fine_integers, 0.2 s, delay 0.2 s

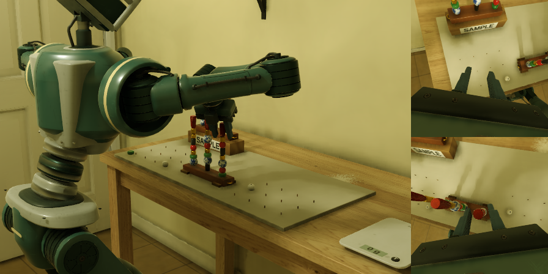R 423 -69 166, 45 21 -87, 43 -90 1, 36. L 435 302 176, 45 -21 -87, -43 -90 -1, 36. Base. Camera -619 -1265 590, 61 75 -26, 77 -63 -1
42332,-6856,16622,-28626,-6541,-7701,3625,43496,30205,17631,28626,-6511,7674,3630,0,0,0

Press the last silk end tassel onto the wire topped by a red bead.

41058,-7948,19798,-28611,-6527,-7706,3625,43497,30201,17628,28626,-6512,7675,3629,-4,17,0
